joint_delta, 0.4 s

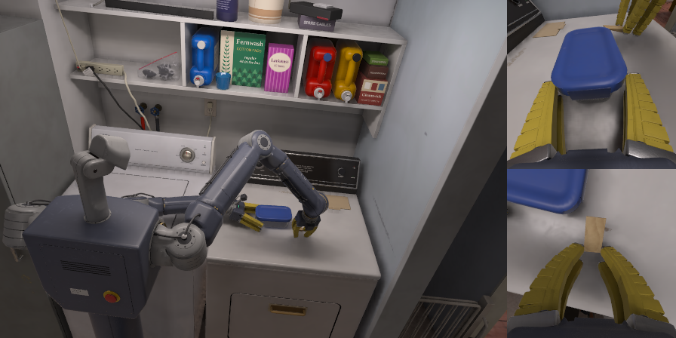R joints 111 17 128 96 70 66 39, 503 -627 952, 29 10 -95, 23 -97 -3, 26. L joints 59 -18 -81 49 -81 26 -60, 586 -447 931, 11 -93 -34, -99 -12 0, 100. Camera -648 -434 2028, 83 3 -55, 10 -99 8

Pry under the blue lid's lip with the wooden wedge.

R501409491575430518598496 L501492503487503505490461
